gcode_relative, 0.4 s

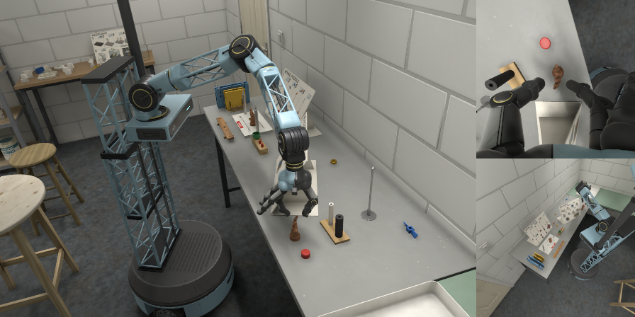R 744 -417 140, 1 -10 -100, -100 -2 -1, 40, tips 0 -33 176, 30 125 157, 0 30 178, -30 125 157. Base. Camera 855 -1483 1034, -23 82 -52, 97 21 -11

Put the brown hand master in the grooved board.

G91 G1 X-8.0 Y10.4 Z-18.3 A0.0 B0.0 C-4.4 S40.2
